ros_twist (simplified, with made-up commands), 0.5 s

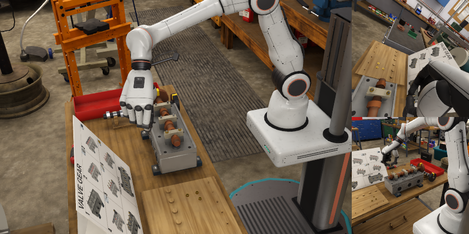R 618 77 181, -2 -1 -100, 36 93 -2, 0, tips 25 54 154, 26 79 158, 9 62 97, -14 58 87, -30 57 78. Base. Camera 758 1172 958, -17 -81 -56, -97 24 -5

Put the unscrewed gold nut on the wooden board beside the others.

twist: {linear: {x: -0.028, y: 0.217, z: -0.042}, angular: {x: -0.01, y: 0.00, z: -0.76}}
gripper: {position: 0.000}
thumb: {thumb_x: 0.000, thumb_y: 0.000, thumb_z: 0.000}
index: {index_x: 0.000, index_y: 0.000, index_z: 0.000}
middle: {middle_x: -0.002, middle_y: -0.001, middle_z: 0.002}
ring: {ring_x: 0.000, ring_y: 0.000, ring_z: 0.002}
little: {little_x: 0.000, little_y: 0.000, little_z: 0.000}
cmd_vel: {linear: {x: 0.000, y: 0.000}, angular: {z: 0.000}}
